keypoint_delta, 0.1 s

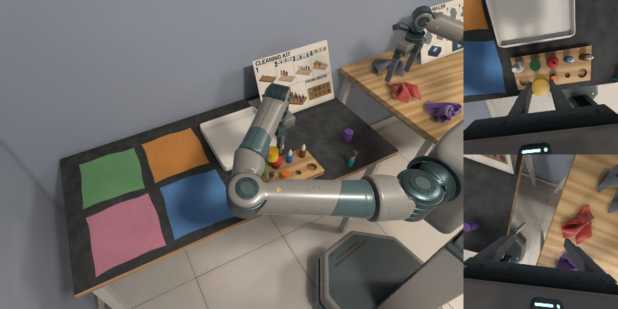R 742 810 1198, 0 100 0, 83 0 56, 128. L 123 829 743, 0 100 0, 90 0 43, 44. Base. Camera 1810, -3 75 66, 100 4 0

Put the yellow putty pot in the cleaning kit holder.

R500500500500500500500500500 L471500470495500497503499501
